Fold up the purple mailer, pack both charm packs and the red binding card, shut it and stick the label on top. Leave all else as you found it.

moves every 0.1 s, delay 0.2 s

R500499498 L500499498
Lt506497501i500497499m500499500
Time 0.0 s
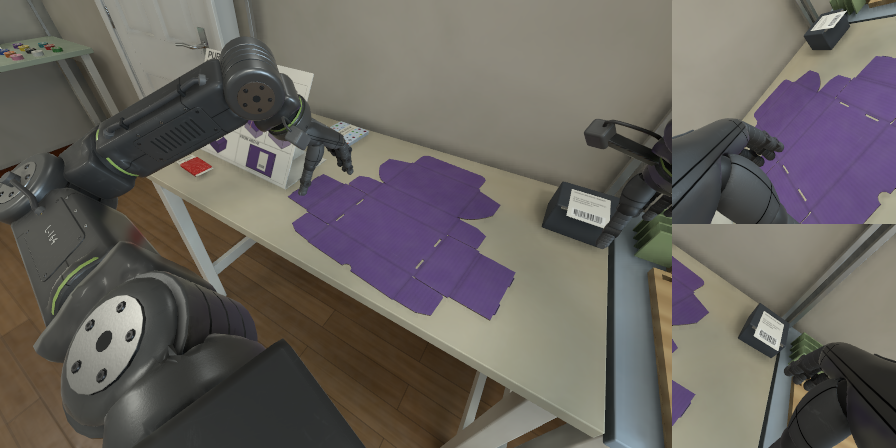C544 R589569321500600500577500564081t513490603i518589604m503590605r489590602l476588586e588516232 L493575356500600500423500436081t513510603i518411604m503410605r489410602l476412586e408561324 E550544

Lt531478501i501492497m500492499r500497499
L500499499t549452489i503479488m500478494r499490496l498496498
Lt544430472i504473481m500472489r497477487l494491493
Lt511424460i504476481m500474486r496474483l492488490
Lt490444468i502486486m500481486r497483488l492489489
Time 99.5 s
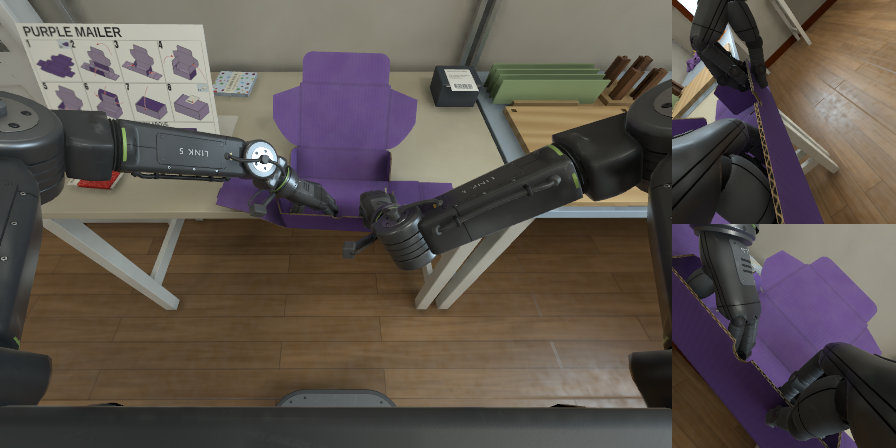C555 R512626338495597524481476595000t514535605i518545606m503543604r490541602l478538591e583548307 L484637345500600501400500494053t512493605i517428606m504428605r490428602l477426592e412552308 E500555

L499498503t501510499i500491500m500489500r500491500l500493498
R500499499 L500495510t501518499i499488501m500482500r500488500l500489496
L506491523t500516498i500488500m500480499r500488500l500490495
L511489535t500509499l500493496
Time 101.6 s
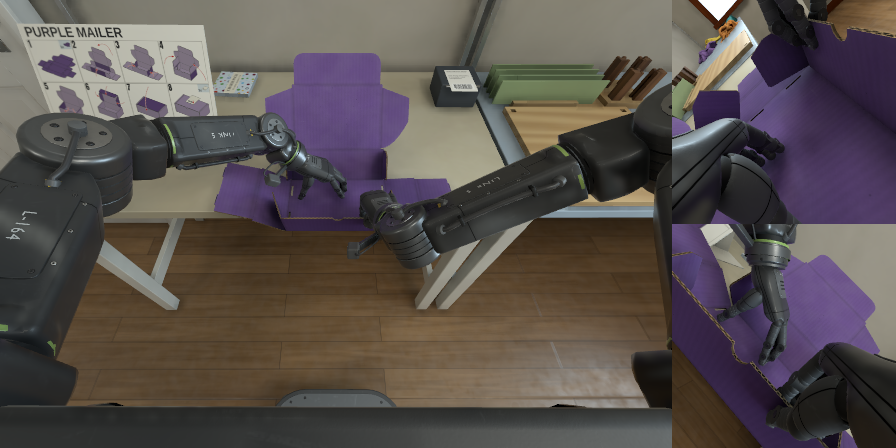C555 R512626338495597523479476595000t513534605i518545606m503543604r490541602l478538592e583548307 L488637365502600501400502492081t513511603i518412605m504411605r490410603l477415587e424562312 E500555

Lm496499502
hold
Ri497472484m501495497l500501500
Rt499518493i499485494m501497499r500499500
Rt500501500i500499500m499500500r500499500l500499500
Rt500499500i501501500m500501500r500501500l500501500 L499508499499499503500
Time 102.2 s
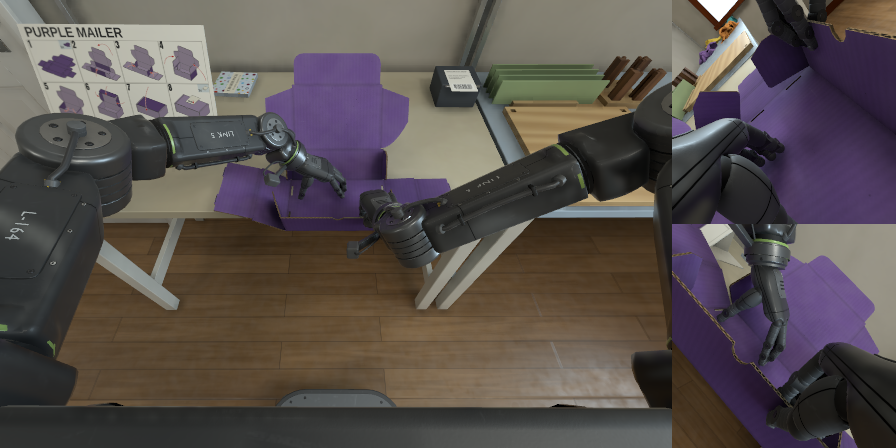C555 R512625338495597523479476595000t513534605i518545606m503543604r490541602l478539591e583548307 L488637365502600501400502493081t512510603i518412605m504411605r490410603l477414587e424562312 E500555

Rt501499499i502502500m500502499r500502500 Lm496499501
Rt501499499i501503500m500503500r500503500l499503500 Lm496499501
Rt500499499m500503500r500504500l499503500 Lt501499500
Rt500493500i501508500m500509501r500508499l499514501
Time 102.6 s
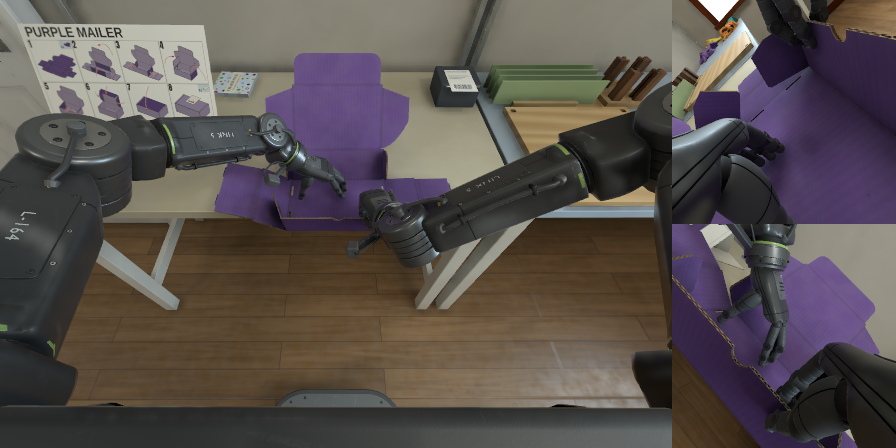C555 R512625338495597524479476595002t513531605i517547606m503545604r490543603l478540591e584547307 L488637365502600501400503492081t512510603i518412605m503410605r490410603l477414587e424563312 E500555

Rt500488500i500513500m500513501r500517501l499518501
Rt500484500i500515499m500514501r500518500l499519501
Rt500483500i500517499m500515501r500519500l500518500 Lm496500501
Rt500483500i500516499m501518500r500513500l499518499 Lt501499500
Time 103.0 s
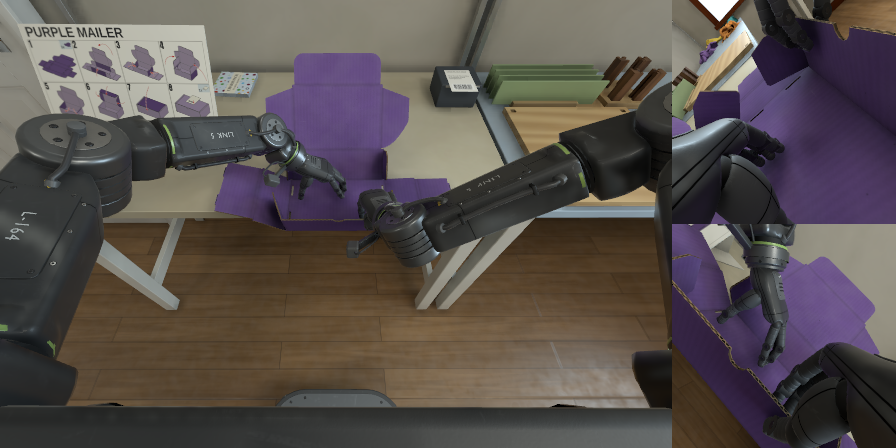C555 R512625338495597523479476595025t513521605i517559606m503557605r490557603l476557593e584547307 L488637365503600501400503492081t512510603i518412605m503410605r490410603l477414587e424563312 E500555

Rm501513500r500512500l500513499
Rt500494500l501508499 Lm496501501
Lt501498500
Lt502498500
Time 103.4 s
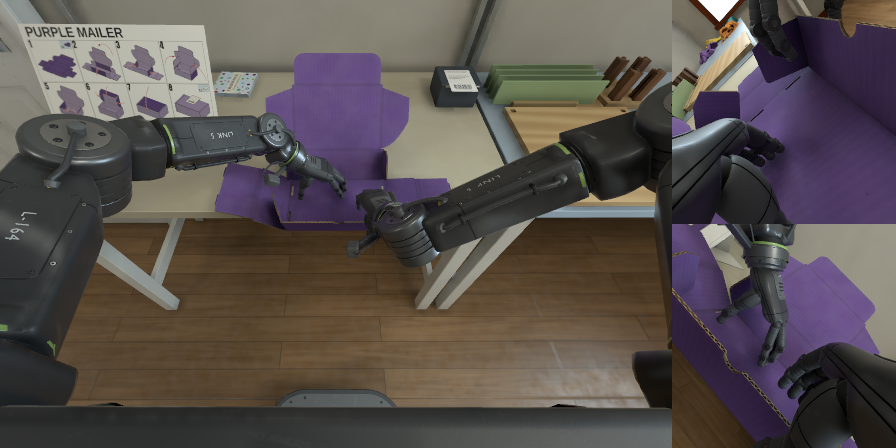C555 R512625338495597523479476595055t512505605i518574605m503573605r490572603l475575592e584547307 L488637365503600501400503492081t512509603i518412605m503410605r490410603l477414587e424563312 E500555

Lt502497500
R501496499t500494500i500505500m500506500r500506500l500505498 Lt501500501m498501501
R502489495t500489500i500511500m500512500r500511500l500507497 Li500501500m500501500
R503477491t500484498i500515498m500516499r500516499l500513494e507483495 Lt500495501i500504501m500503500
R503465489t500483495i500517495m500517496r500518495l500513492e507473493 L500507499t500488502i500507502m500505501
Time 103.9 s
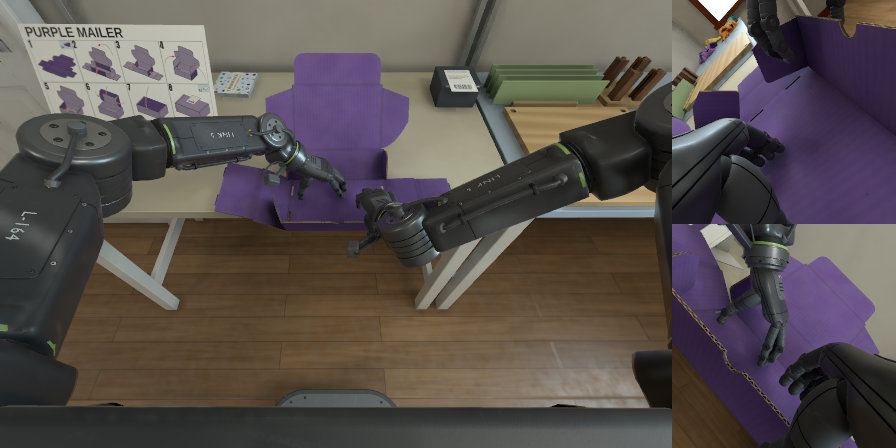C555 R512624338495597523479476595063t512502605i518577605m504577606r490577603l477578591e584547307 L488637365502600501400502492081t513509603i518412605m503410605r490410603l477414587e424562312 E500555

R502461497498502502500t501483492i500516492m500514494r500517492l500515490 Lt499490503i500502501m499503502
R499466513493506505500t501483490i500518489m500517490r500518488l499515488 Lt499493503i500499500
R499475530488510508500t499485489i500513491m500516489r500512492l497514487 Lt499497501i500498499m499502501
R501482541484513512500t500490491i500510492m500512491r500509494 Lt500499500i500498499m499501501
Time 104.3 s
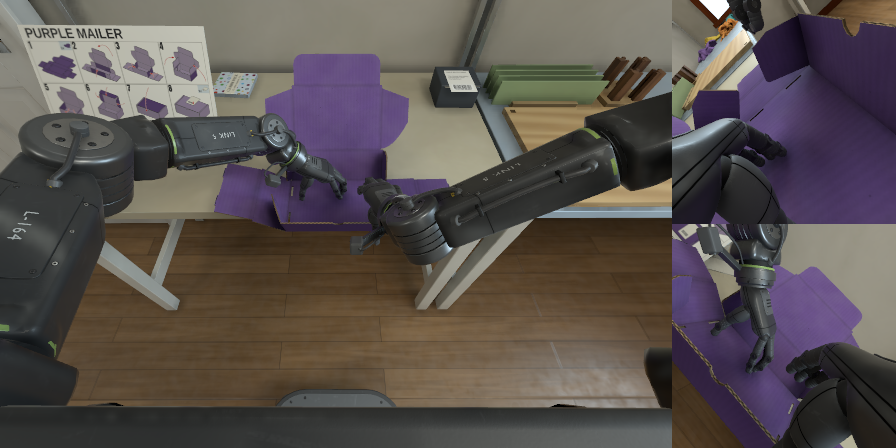C555 R513614335494597523480477595081t513481599i518597600m503596601r490598597l477592583e587539304 L488638365501600501400501492080t513507604i518416606m504411604r490410603l477414587e425563312 E500555

R505488545482515516500i500505495r500506496e505494495 Lt500501500i500498499
R507492546483515519500e505499496 Lt500501500i500497499
R509496546484514520500t500499499r500502498l499503497 Lt500501500i500496499
R511498545485512522500 Lt500501500
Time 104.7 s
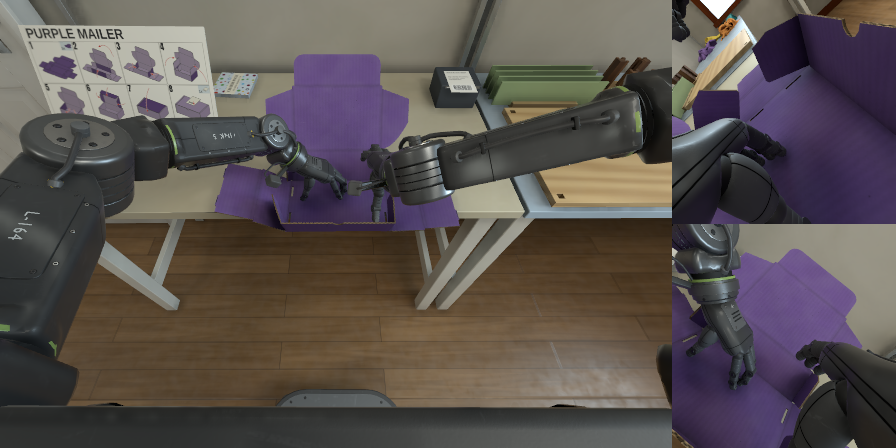C555 R513608348481598505498494600081t513469589i518609590m503610591r490610589l475601574e588535302 L488638365501600501400502492080t513507604i517416606m504411604r490410603l477414587e425562312 E500555

R513501545486511523500l499503496 Lt500502500
R515504545487509525500 Lm499500501
R518508542488507524500l500502498 L499507499
R522513539490506523500 Li500499500
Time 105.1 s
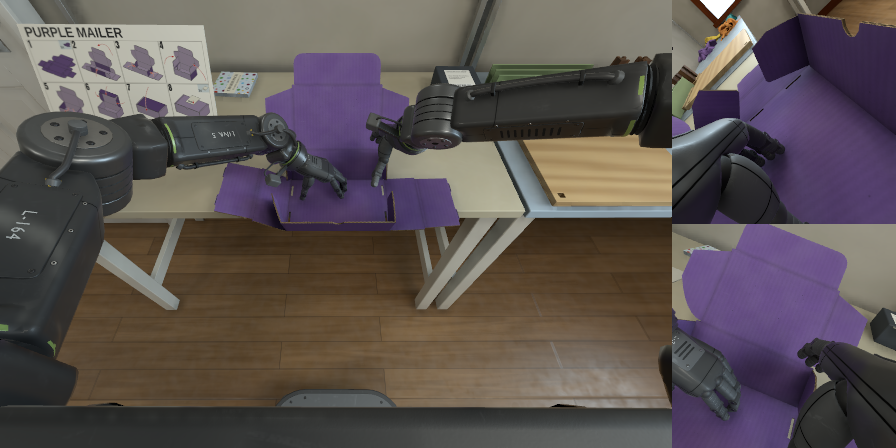C555 R516607363457590492511514598081t513469589i518610590m503611591r490611588l474604572e590540302 L488638365501600501400501492081t513507604i517413605m504411604r490410603l477414587e424562312 E500555

R520516527494504518500
R513517510
R506516496e504509498
R501514490
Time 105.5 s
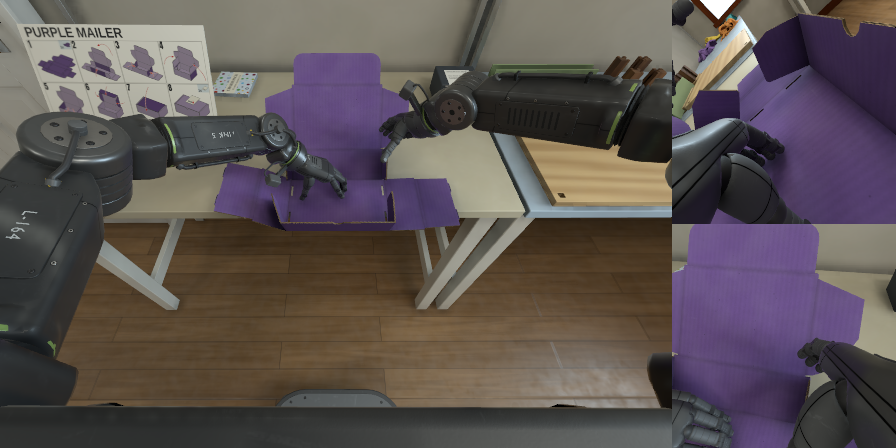C555 R521610375435574486511528595081t513469589i518610590m503611591r490611588l474605570e592550302 L488638365501600501400502492081t513507604i517413605m504411604r490410603l477414587e424562312 E500555

R500513488
R499513487
R500512488499500500500
R500510489498500500500
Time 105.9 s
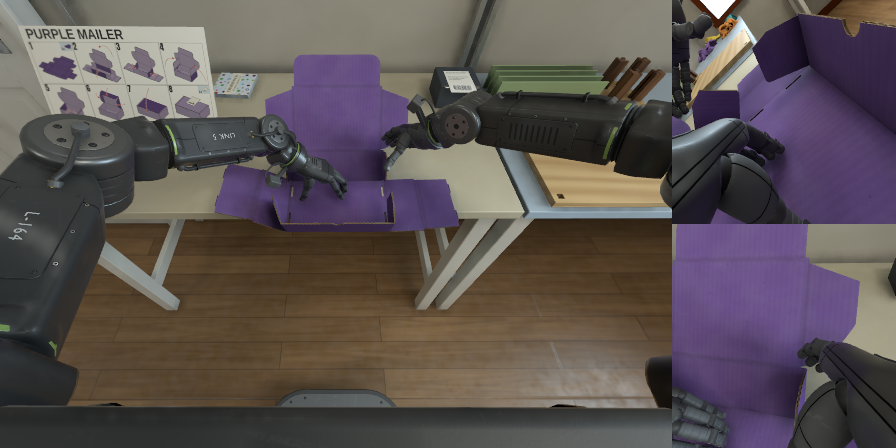C555 R522616372434573486511528595081t513469589i518610590m503611591r490611588l474605570e594551301 L488638365502600501400502492081t513507604i517413605m504411604r490410603l477414587e425563312 E500555

R500508488499500500500
R499506485502500499500
R498504482505500499500
R498504480506500499500e510496492
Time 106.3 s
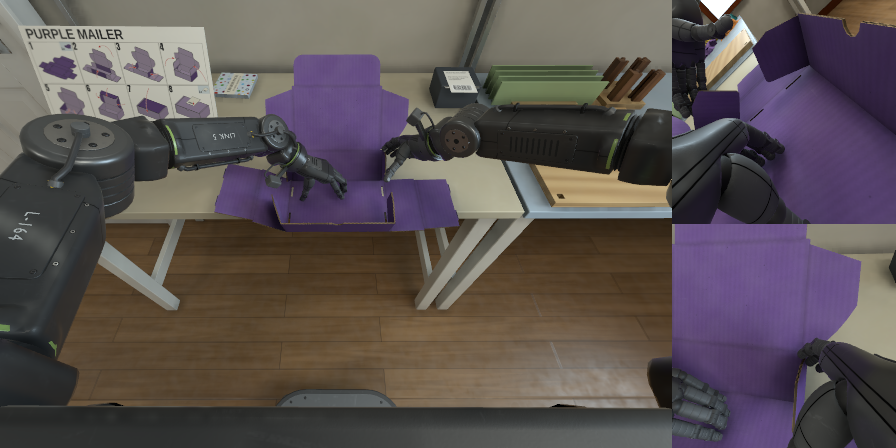C555 R522619368434573486512528595081t513469589i518611589m503611591r490611588l474605570e595552300 L488638365502600501400502492081t513507604i517413605m504411604r490410603l477414587e425563312 E500555

R498504480506500500500e510501492
R497505480505500500500i498498502
R497505481504500500500
R497505481503500500500
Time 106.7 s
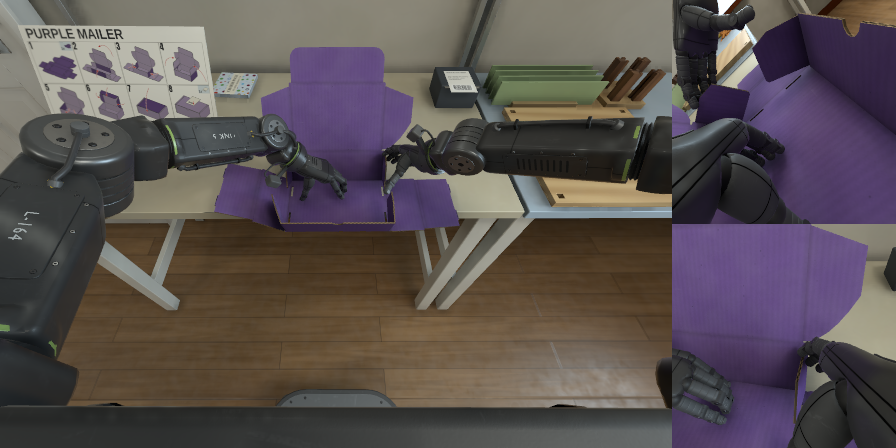C555 R522619362434575492512521597081t513469589i519611588m503611591r490611588l474605570e599551297 L488638365502600501400502492081t513507604i517413605m504411604r490410603l477414587e424562312 E500555

R497506484502500500500i497497502
R497508488
R496509493
R495509496498499500500
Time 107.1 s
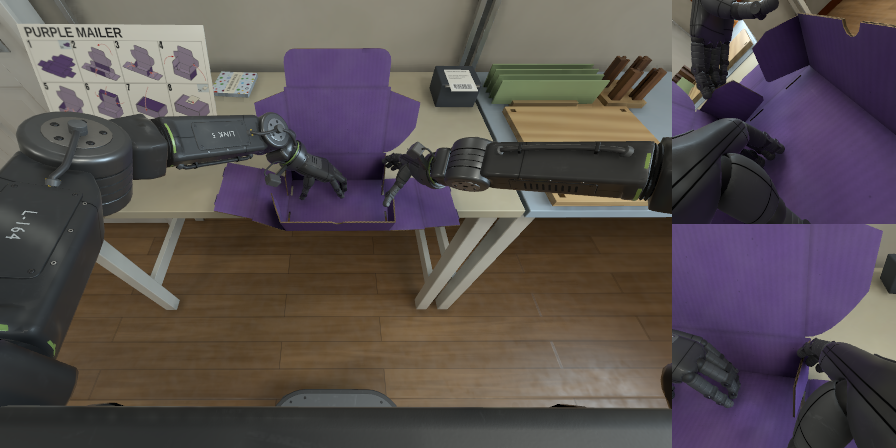C555 R521620357434575495512517598081t513469589i518611590m503611591r490611588l474605570e603555294 L488637365501600501400502492081t513507604i517413605m504411604r490410603l477414587e424562312 E500555

R496507498497500500500i497498501
R497505500i496499501
Ri495499500
Ri494500500m502500501
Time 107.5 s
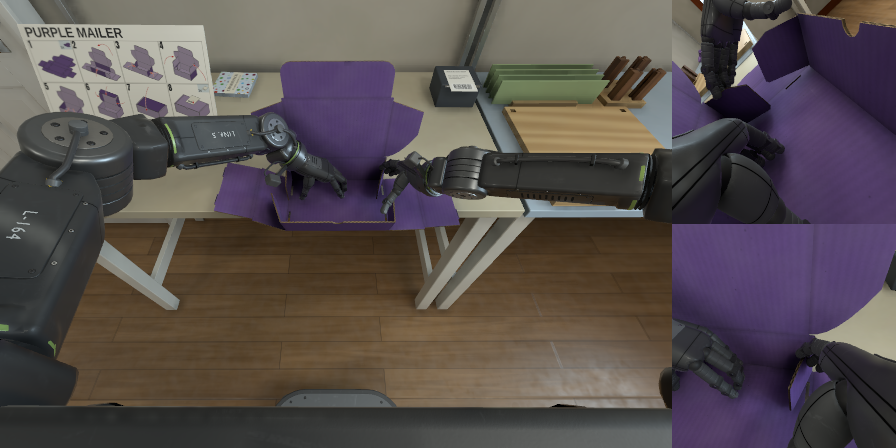C555 R520622355434575495512517598081t513469589i520609591m502611590r490611588l474605570e602556294 L488637365501600501400501492081t513507604i517413605m504411604r490410603l477414587e424562313 E500555

hold
Rm503500501
Ri493500499 L499502498t500502499l499498499
L499492495t500504499i500497499m499498501r500499499l499497498
Ri492501499m504500501 L499472492500498499500t500507498i500496498m500497500r500497498
Ri492501498 L501444488500496495500t500505498i500495498m500497499l500498498
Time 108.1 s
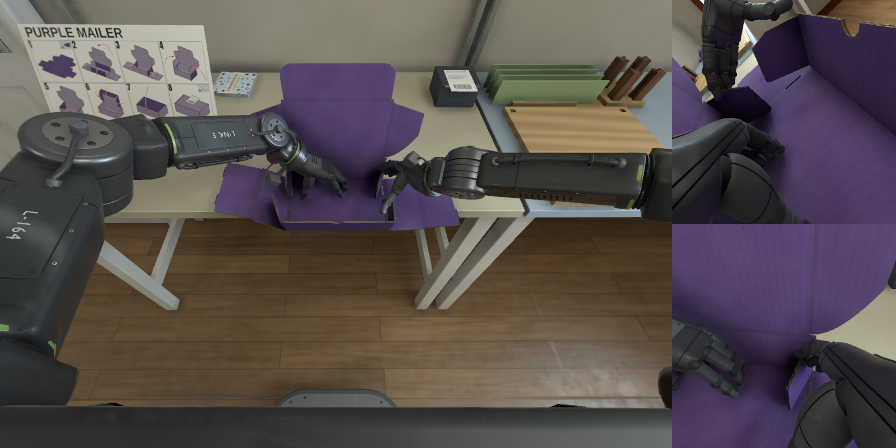C555 R520622355434575495512518598081t513469589i520609591m502611591r490611588l474605570e602556294 L488637365501600500400501492081t513509604i517413605m503410605r490410602l477413586e424561312 E500555

Ri491501498 L501436478501493489500t500493501i500507501m500506500r500506500l500504502
Rm505499500 L503451464502492484500t500486502i500512501m500512501r500511501l500509504
Ri490501498 L504474447503490480500t500485502i500512501l500510505
Rm506498501 L505489429504487478500t500490501m500510500r500507501l500505502
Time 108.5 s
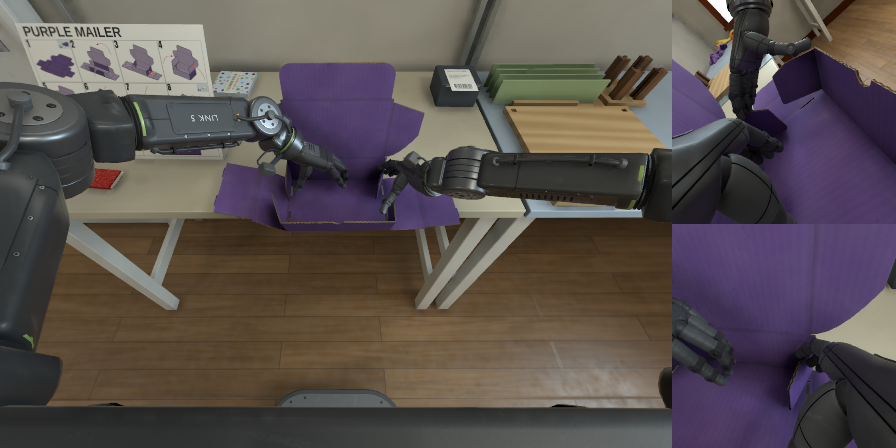C555 R520622355435575495512518598081t513469589i520609590m501612591r490611588l474605570e602556293 L489621360508600502401508486081t513510603i517415606m503411605r490411601l477416588e412549308 E500555

L507498415505485477500i501500499m500505500r500506500
Ri490501499m507498502 L507504407505483479500t500498499i500502500m500505500r500505500
Rm507497502 L510514416504484483500t500506499i500501500m500501500r500505500e493501495
Ri490500499m508496502 L514527436502486490500t500498500i500506500m500504500e501529504
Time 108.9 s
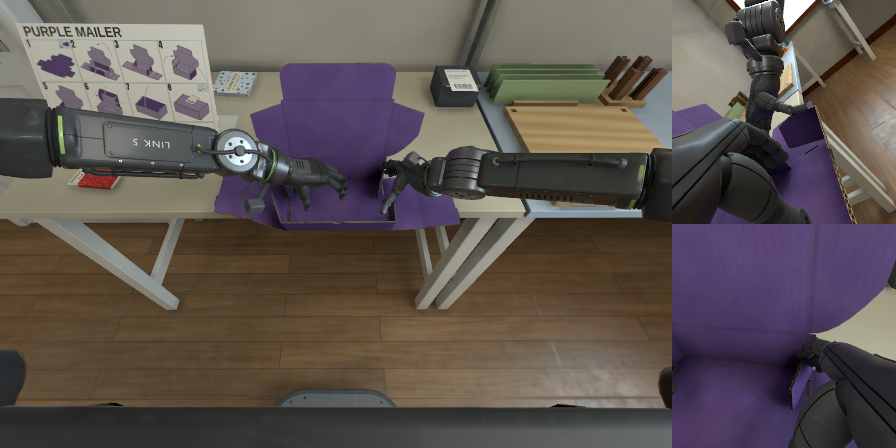C555 R520623355435575494512518598081t513469589i519610590m501612590r490611588l474605570e602556294 L492617336531594512410534473060t512496606i518424606m503423605r490422602l477424591e399543300 E500555

Ri489500498e498501502 L518538463500491495500t500501500i500499500m501500500e505554506
L520541488500496498500t500494500i500501500m500501500e508557506
Rm509496503 L517532505t500490500i500502500m500502500e507549501
Rm509496503 L511519514t501486499i500506500m500504500e504531499
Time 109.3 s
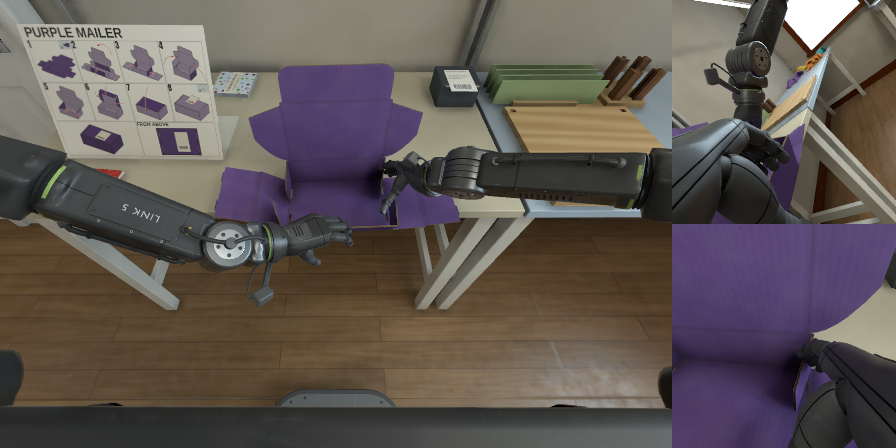C555 R520623355435575494512518598081t513469589i519610590m501612590r490611588l474605570e602557294 L497626317540589520420545461058t513497605i518426606m504426605r490425602l477423591e401556302 E500555

Rm510495503 L504506518t500504499i500499500m500499500
Ri488501498 L501499520t500507499m500498500
L499496520
Rm511495503 L499496519l499500500
